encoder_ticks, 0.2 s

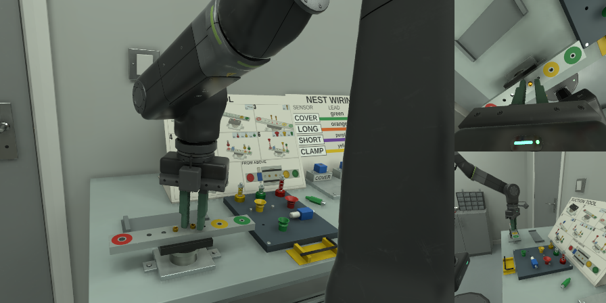R joints -16 23 94 0 64 -134, 483 51 82, 0 0 -100, -50 -87 0, 18. Torso joints 374. Base. Camera 18 194 364, 88 -38 -29, -37 -92 7
1869,2305,3113,2047,2774,520,18,374,0,0,2048

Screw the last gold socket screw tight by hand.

1869,2304,3115,2047,2772,554,0,374,0,0,2048
